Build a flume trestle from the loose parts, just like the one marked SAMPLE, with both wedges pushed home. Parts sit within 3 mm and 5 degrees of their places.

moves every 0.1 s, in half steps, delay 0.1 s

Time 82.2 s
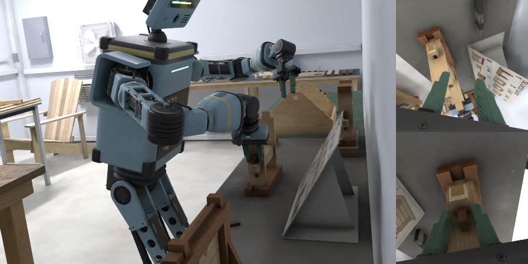C512 R539612614513593535406500534032e473558543 L582571695491579439567459438037e541550786

R493474487
R490456474500502502511
R481468461499510506500
R472494451496522511500
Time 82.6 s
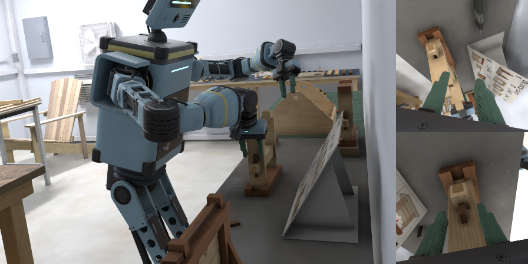C512 R536605609513593535407499537043e469555540 L582571695491578439567459438037e541550786

R460522433494536520500
R449538413493546524500e439488477
R445542402489548525500e433484478
R446540398487548524500e434486482
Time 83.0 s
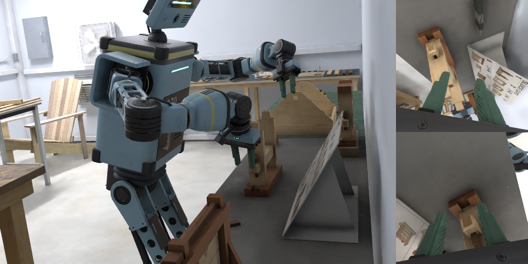C512 R527611594508596528422489561043e460553536 L582571695491578439567459438037e541550786

R447540393484544520500
R445544394481540517500
R449542395478536511500
R450544401479532507500
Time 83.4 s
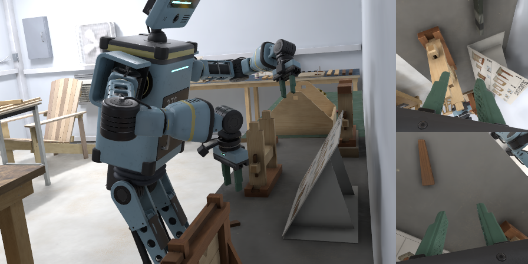C512 R514621567501599511450490586043e443550533 L582571695491578439567459438037e541550786

R458538417481524504500
R470530439484516502500
R485516469492508500500
hold
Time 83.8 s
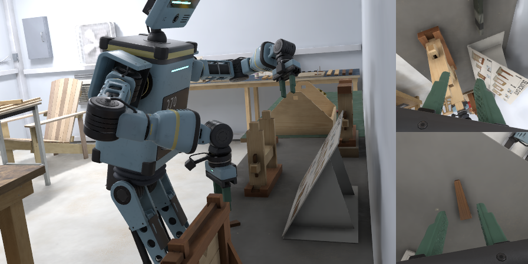C512 R507627553500600501463499593043e436549532 L582571695491579439567459438037e541550786

R500500500
hold
R500504500
R500522502498500500500
R499544504
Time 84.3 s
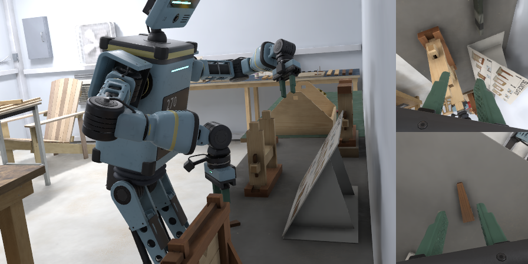C512 R507628553500600500463500593043e436550532 L582571695491579439567459438037e541550786

R498556502
R498554500
R500542502
R500526502
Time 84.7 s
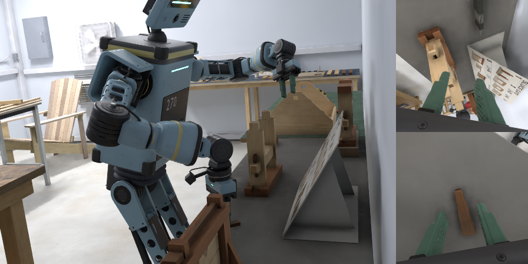C512 R506640554500600500462500593043e439554533 L582571695491579439567459438037e541550786

R500512500
hold
R500502500500500500469
hold
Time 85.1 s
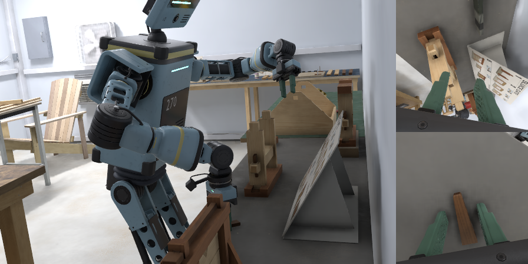C512 R506642554500600500463500593043e439555533 L582571695491579439567459438037e541550786

hold
hold
R500498500
R500482500
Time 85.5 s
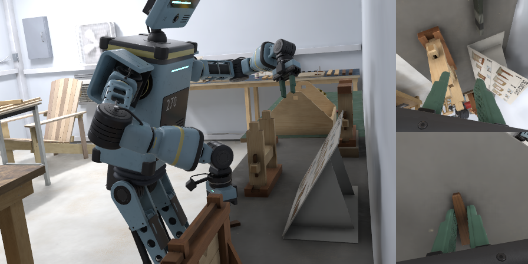C512 R506642554500600499463500593016e439555533 L582571695491579439567459438037e541550786

R500464500e493478495
R500454500
R500456500
R498474500
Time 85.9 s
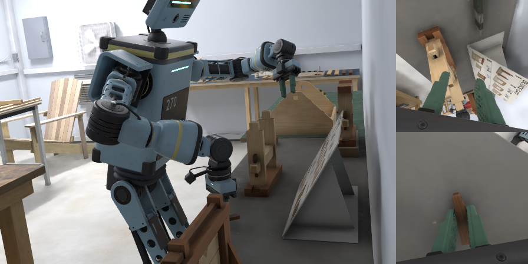C512 R507635554500600499463501593016e438551533 L582571695491578439567459438037e541550786

hold
hold
hold
R520484514499494494500 L497502478490514490500
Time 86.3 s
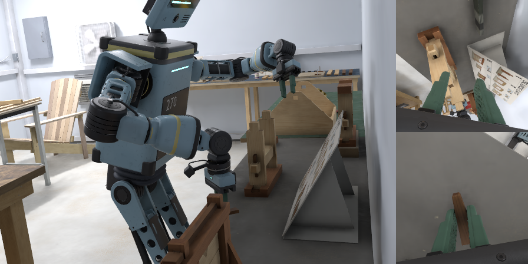C512 R506632554500600500463500593016e437550533 L582571695491579439567459438037e541550786

R540464532497488488500 L495504452479530478500
R556448549498486484500 L494506430469542470500
R567438560497484480500 L493504417463548463500
R573434567497484480500 L492504410462550458500
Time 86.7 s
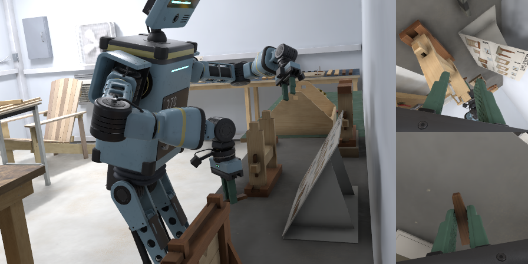C512 R518621564512599498454507588016e443550533 L581572681487566426537434435037e544557780

R572432574499484480500 L492502410459550456500e518544447
R571434576502486481500 L490500410459548454500
R571436578502490483500e571494513 L490500412456544453500
R569438578502492483500 L491498414456542453500
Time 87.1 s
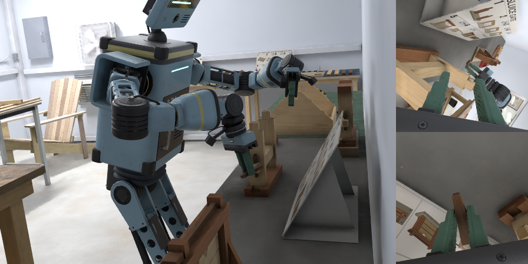C512 R534607581526597501446514583016e457550535 L579572661477546415488411455037e548568767

R568438581502492483500 L489498418456540453500
R566440583505494485500 L489496435462532459500
R567444585505498485500 L494496454471522470500
R565446588505500485500 L497498476484512483500
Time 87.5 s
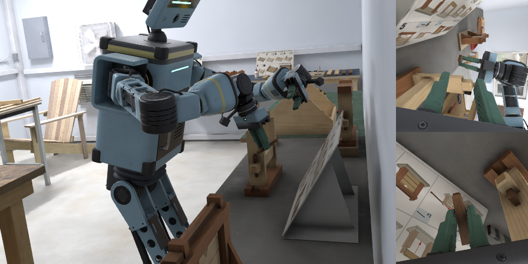C512 R549593599537593504445518582016e475550541 L577572646466530411454412488037e549577752

R564448592505500487500e583486549
R564452592505502487500e582484553
R559458587506504488500e575488557
R547470571505504493500e559492552
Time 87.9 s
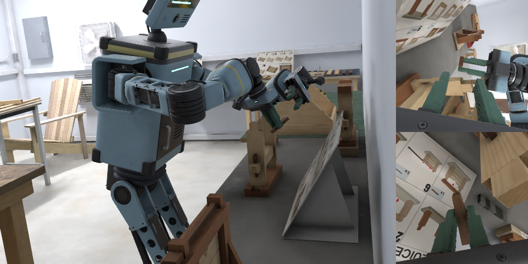C512 R562583619545589507448520583016e492547553 L577572645465529411452413491037e549577750

R534476552
R517492529
hold
hold
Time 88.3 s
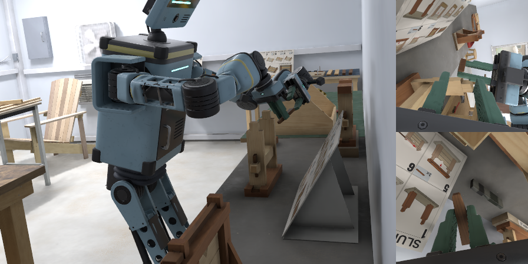C512 R567580627547588507449520584016e498546559 L577572645466529411452413491037e548577750

hold
L489508480498500502500
L480516457
L476520450498500502500
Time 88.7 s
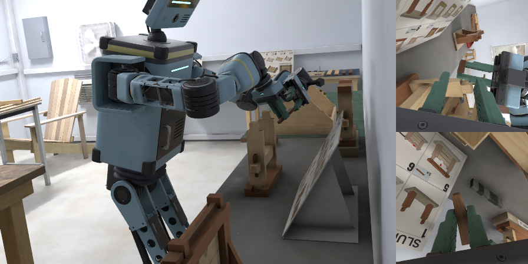C512 R567580627547588507449520584016e498546559 L575574641465528411453412491037e548579748

L481514453
L485512462
L489508472500500500500
L493504485
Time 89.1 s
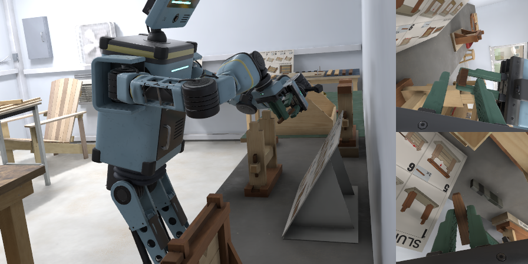C512 R567580627547588507449520584016e498546559 L571576632465527410453412492037e548581742

hold
hold
L500500500500500500464
hold
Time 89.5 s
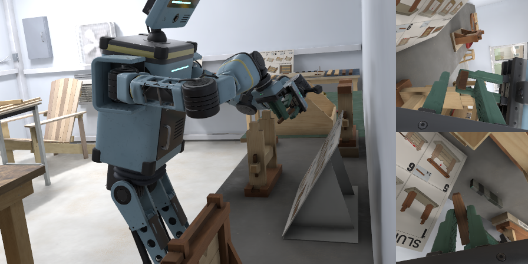C512 R567580627547588507449520584016e498546559 L571576632465527410453412492037e548581742

hold
hold
hold
hold
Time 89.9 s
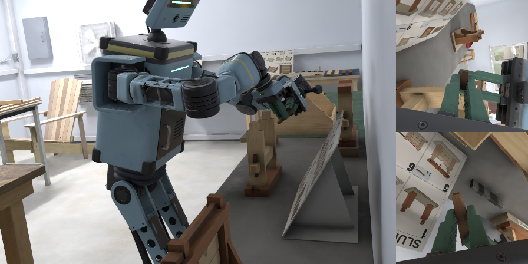C512 R567580627547588507449520584016e498546559 L571576632465527410453412492009e548581741

hold
hold
R500500500500500500520
hold
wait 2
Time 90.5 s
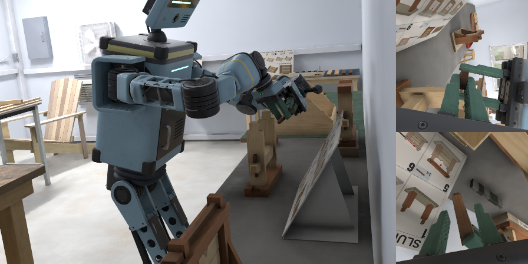C512 R567580627547588507449520584036e498546559 L571576632465527410453412492009e548581741

R492486500 L508510506501502496500
R479464497 L518528516505504485500
R473454492 L527538539509508467500e507484523
R474462485 L532540567512514446500e510474543
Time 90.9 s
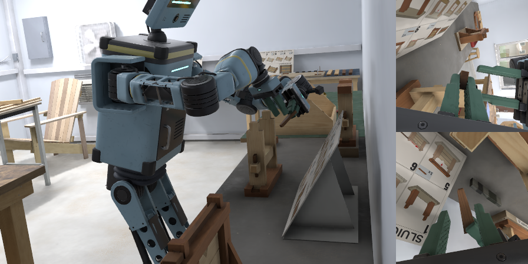C512 R563574626547588508449520584036e497543558 L574581636466534413442419491009e548579744

R471476470498498502500 L530536587515522433500e507470558
R459490446495498505500 L527532599519526432500e503468565
R445500422494498510500 L511530608520530434500e495470575
R436500408491496516500 L489526613520536436500
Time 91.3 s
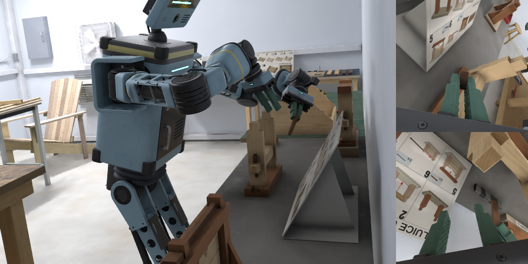C512 R555571614544590506447520583036e488541549 L579589657475560424409459498009e548573758

R431502403490496521500 L461520605520540442500
R429502404493498522500 L429516586519542450500
R427502406497500523500 L417514558518540461500
R429500405500500525500 L425512530515534474500
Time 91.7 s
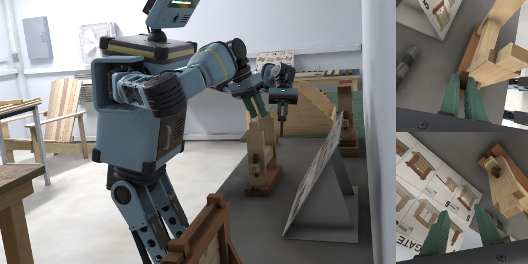C512 R539571593529596502443515581036e471539539 L566592676482579441403495524009e543568775

R439498413501500522500 L449510510509524486500
R453498431503500520500 L478504501
R472498457501500514500
R488498482 L500500500
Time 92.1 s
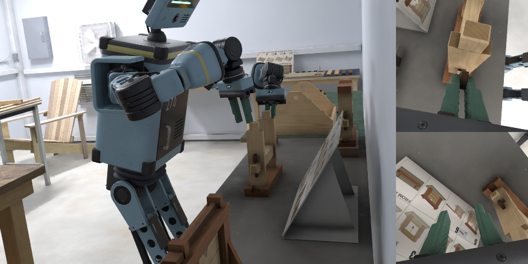C512 R528570578516599504441506581036e458539534 L560593678481582446406500534009e543568776

Re496490499
R500500500500500502500
hold
hold
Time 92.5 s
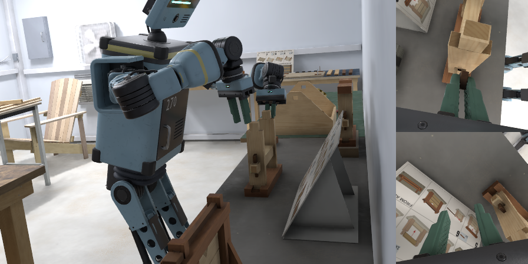C512 R528570578514599504441505581036e458537534 L560593678481582446406500534009e543568776

L494508483500502502500
L488518468
L489520470
L494518483
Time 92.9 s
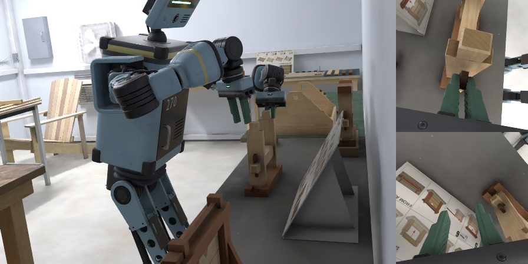C512 R528570578514599504441505581036e458537534 L558596673479582447406499535009e544570772

L497518495
L500518498
L500510500
hold
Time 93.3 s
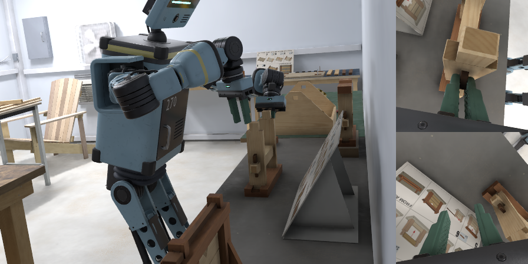C512 R528570578514599504441505581036e458537534 L557600672479582446406499535009e543572771

hold
L500516500
L500530500
L500534498
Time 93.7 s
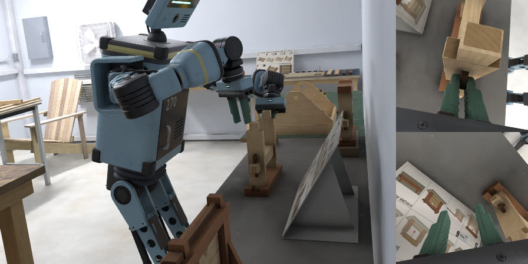C512 R528570578514599504441505581036e458537534 L557603672479582447406499535009e542573771

L500532498
L500528500
L500522500
L500516500
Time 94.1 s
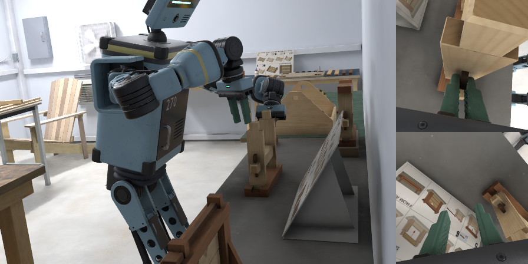C512 R528570578514599504441505581036e458537534 L557609672480582446406499535009e541576772

L500514500e500498502
L500510500
L500508498
L500508498
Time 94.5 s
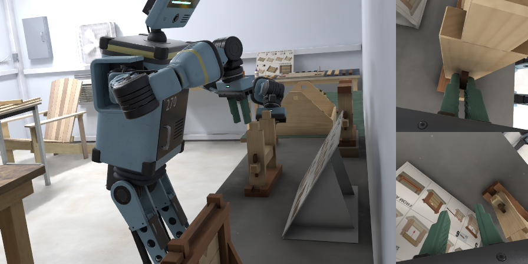C512 R528570578514599504441505581036e458537534 L557611672480582446406499535009e541575772

hold
hold
L500508500
hold
hold
L500508500
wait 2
L500504500
L500500500
L500496500
L500492500
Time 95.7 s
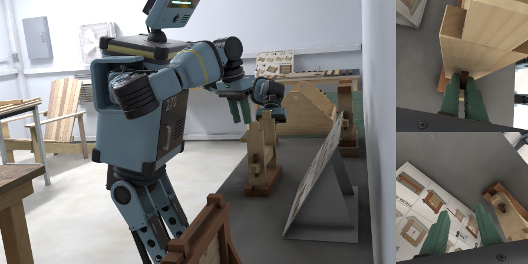C512 R528570578514599504441505581036e458538534 L557611672480582446406499535009e541576772

hold
L500494500
hold
hold
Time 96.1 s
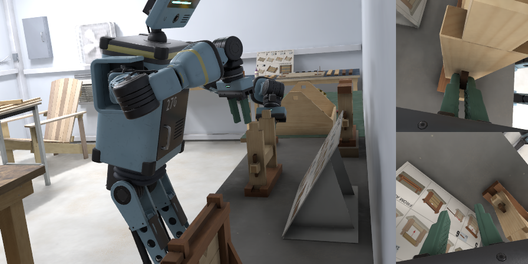C512 R528570578514599504441505581036e458537534 L557610672480582447406499535009e541575772

hold
hold
L500494500
hold
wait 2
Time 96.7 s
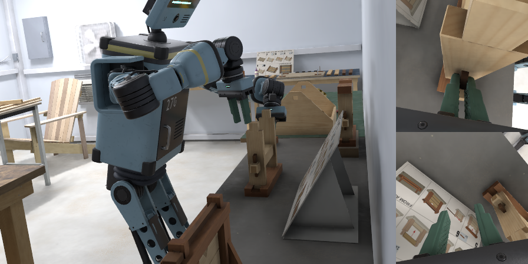C512 R528570578514599504441505581036e458537534 L557609672480583447406499535009e542575771

L498490502
L498482502
L500490500
L500504498
